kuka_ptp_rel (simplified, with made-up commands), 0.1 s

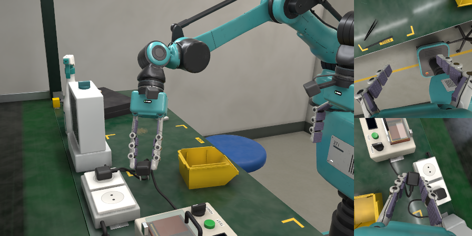R joints -9 60 112 27 73 -60, 789 58 104, 21 47 -85, 91 -41 0, 34. L joints 10 6 129 0 90 -10, 418 245 163, 0 0 -100, 0 -100 0, 116. Torso joints 87. Camera 953 758 478, -31 -89 -35, -95 32 3

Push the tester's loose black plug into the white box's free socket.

R: PTP_REL {A1 -0.57, A2 -0.08, A3 -0.10, A4 -1.81, A5 -1.42, A6 4.62}
R: GRIP(0.0)
